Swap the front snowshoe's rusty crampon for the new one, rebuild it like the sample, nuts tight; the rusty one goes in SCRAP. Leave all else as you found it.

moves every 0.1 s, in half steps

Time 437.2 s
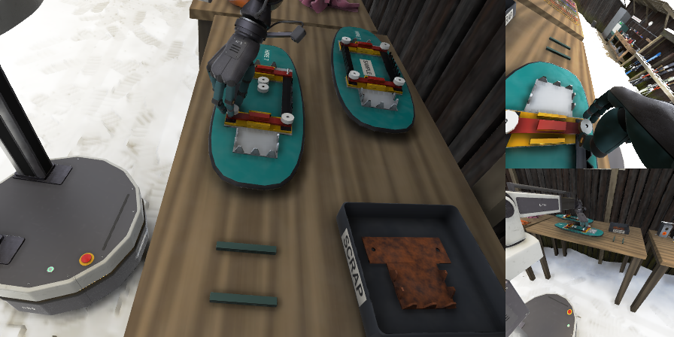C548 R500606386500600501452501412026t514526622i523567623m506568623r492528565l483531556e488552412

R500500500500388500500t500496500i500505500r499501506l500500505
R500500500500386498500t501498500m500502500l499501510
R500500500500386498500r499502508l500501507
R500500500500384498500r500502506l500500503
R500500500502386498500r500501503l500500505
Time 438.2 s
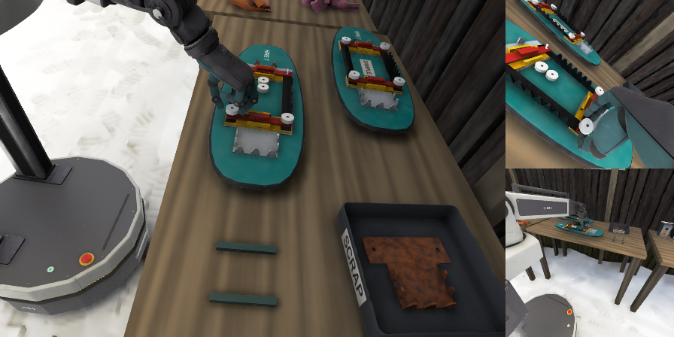C548 R499606386499600499600501501032t515524622i524571623m506571623r491531578l482532570e449551392

R504500497504398499500
R502500498504392499500
R502498498504386499500
R502498498504384499500
R504500497502384502500
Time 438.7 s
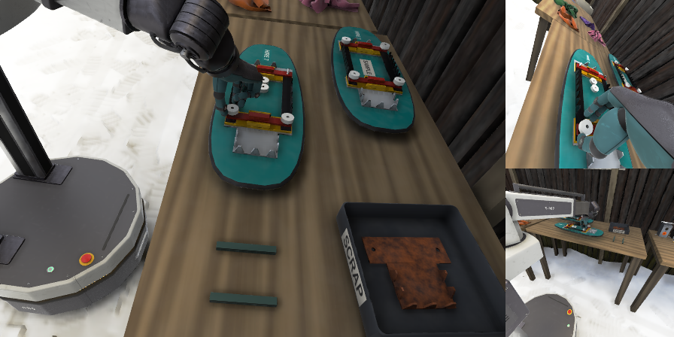C548 R499606386500600499549501587032t515524622i524571623m506571623r491531578l482532570e464552372

R504502497502386502500
R501502496503386504500
R502506498501386504500
R504506497502408502500
R504502499503452504500
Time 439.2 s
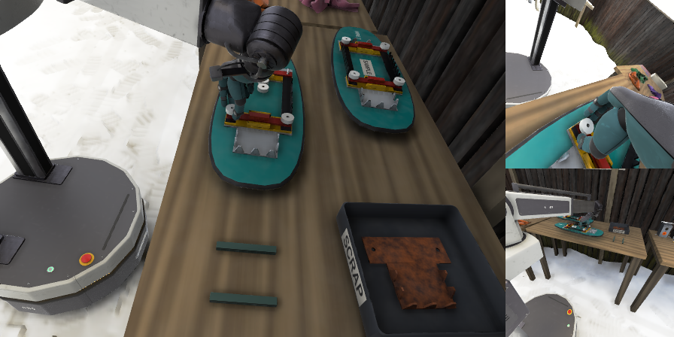C548 R499607386501600500460500592032t515524622i524571623m506571623r491531578l482532570e491553370

hold
hold
Rt500502500m500498500
R500500500500500500500t500506500i500497500m500495500
hold
Rt500505500i500496500m500495500
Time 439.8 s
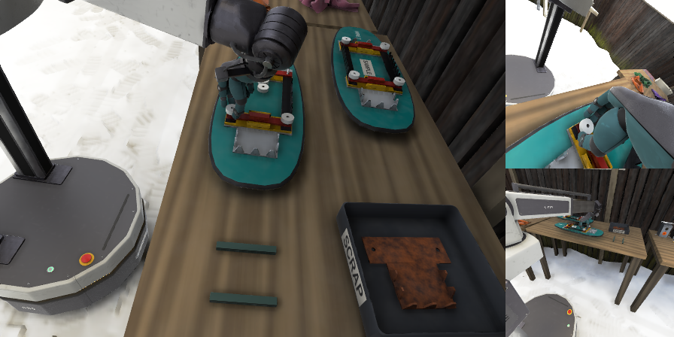C548 R499607386500600500455500589025t515528622i524569623m506567623r491531578l482532570e493553371

Rt500500499i500496500m500495500
Ri500496500m500499500
Ri500496500
Ri500496500
R502500498t500502500i500499500m500497499
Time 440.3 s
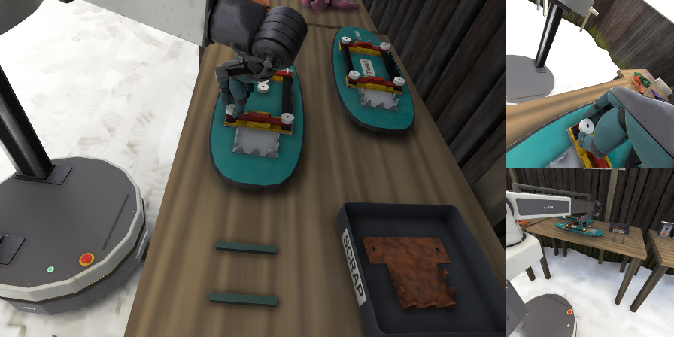C548 R499607386499600500455500589023t515527622i524564623m506566623r491531578l482532570e493553371

Rt501508498i499498499m500494498r500499498l501500499
R502500498500504500500t501511497i499496499m500493498r500499496l501499496
R500502498500524500500i499495499l502499496
R500502498498548500500i499494499m500493498r500499496l502499496
R500500500498578498500r500499496l502500496
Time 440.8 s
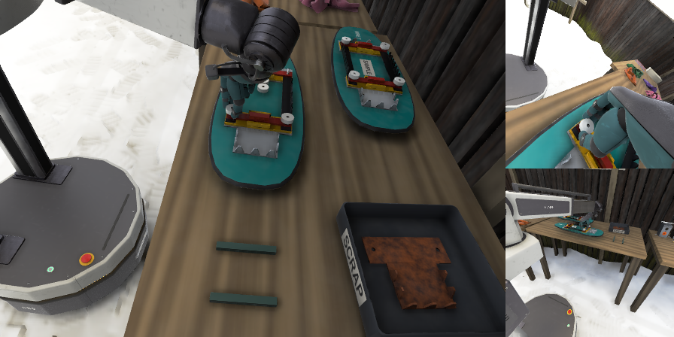C548 R499607386499600500473500596021t515529621i523564623m506565623r492530575l483531566e488553369

R500502500500600498500t502511497i499494498m500492497r500499496l501499496
R500502500500612500500t502513496i499493498m500491496r500499496l501499496
R500500500500614500500m500491497r500499496l500499496
R500500500500614498500r500499496
R500500500500614498500r500499496
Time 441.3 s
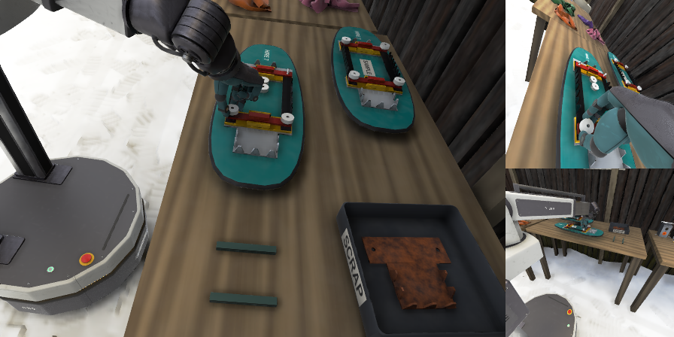C548 R500607386498600500568501573020t514529621i524563623m507565623r492529569l483530559e462553373

R500502500500614498500r500500496l500501498
R500502500498612498500
R500500500498608498500r500500497
R500500500498602498500r500500497
R500502500498598498500
